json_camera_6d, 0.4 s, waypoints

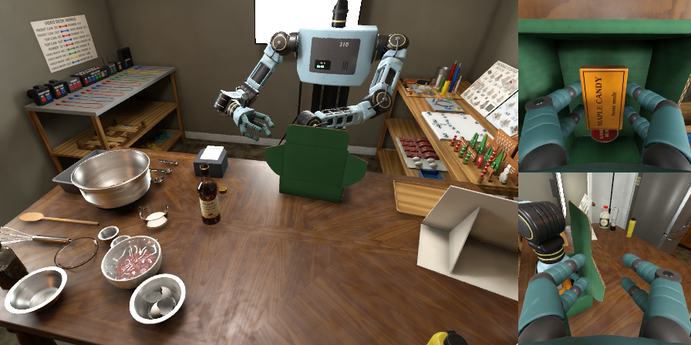R 15 -145 987, 69 59 -43, -69 33 -65, 46, tips 19 -31 131, 19 31 131, -19 31 131, -19 -31 131. L 181 5 1114, 2 83 56, 29 -54 79, 49, tips 19 31 130, 19 -33 131, -19 -33 131, -19 32 131. Base. Camera 1581, -1 -83 -56
{"right": {"position": [0.015, -0.145, 0.987], "rotation": [0.238, -0.741, -0.628, -0.686, 0.329, -0.649], "gripper": 0.046, "thumb": [0.019, -0.031, 0.131], "index": [0.019, 0.031, 0.131], "middle": [-0.019, 0.031, 0.131], "ring": [-0.019, -0.031, 0.131]}, "left": {"position": [0.181, 0.005, 1.114], "rotation": [-0.956, -0.148, 0.252, 0.291, -0.542, 0.789], "gripper": 0.049, "thumb": [0.019, 0.031, 0.130], "index": [0.019, -0.033, 0.131], "middle": [-0.019, -0.033, 0.131], "ring": [-0.019, 0.032, 0.131]}, "base": [0.000, 0.000, 0.000]}

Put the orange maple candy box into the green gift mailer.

{"right": {"position": [0.015, -0.145, 0.987], "rotation": [0.239, -0.741, -0.628, -0.686, 0.329, -0.649], "gripper": 0.046, "thumb": [0.019, -0.031, 0.131], "index": [0.019, 0.031, 0.131], "middle": [-0.019, 0.031, 0.130], "ring": [-0.019, -0.031, 0.131]}, "left": {"position": [0.183, 0.027, 1.128], "rotation": [-0.957, -0.153, 0.248, 0.291, -0.537, 0.792], "gripper": 0.034, "thumb": [0.019, 0.020, 0.128], "index": [0.019, -0.016, 0.127], "middle": [-0.019, -0.016, 0.127], "ring": [-0.019, 0.016, 0.127]}, "base": [0.000, 0.000, 0.000]}
